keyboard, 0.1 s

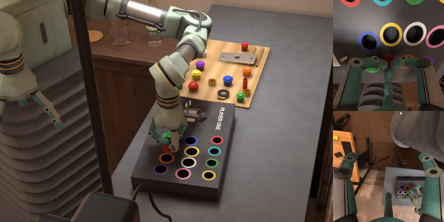R -364 748 941, 0 100 0, 67 0 74, 142, tips 0 -82 147, 71 41 147, -71 41 147. L -32 959 1074, 0 100 0, 26 1 -96, 8, tips 0 15 131, 10 -5 129, -9 -6 129. Base. Camera 1022, -3 61 79, 100 5 0

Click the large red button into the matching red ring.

L> d8 r12 w11 z40
